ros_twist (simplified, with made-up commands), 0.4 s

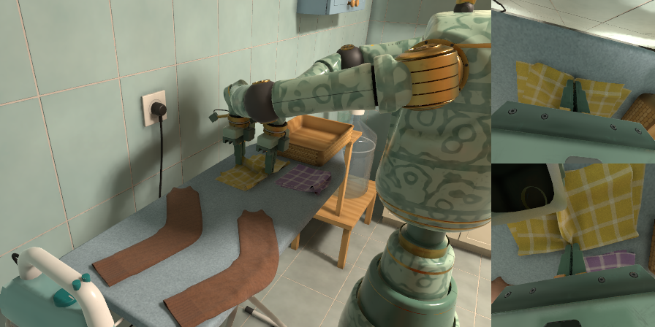R 441 115 909, 7 -1 -100, 4 -100 1, 2. L 549 120 908, -3 -2 -100, 4 -100 2, 3. Base. Camera -80 973 1416, 52 -73 -44, -81 -59 3

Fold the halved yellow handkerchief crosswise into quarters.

right_twist: {linear: {x: 0.001, y: 0.011, z: 0.045}, angular: {x: 0.03, y: 0.01, z: 0.00}}
right_gripper: {position: 0.004}
left_twist: {linear: {x: -0.001, y: 0.010, z: 0.047}, angular: {x: 0.01, y: 0.00, z: 0.00}}
left_gripper: {position: 0.006}
cmd_vel: {linear: {x: 0.000, y: 0.000}, angular: {z: 0.000}}
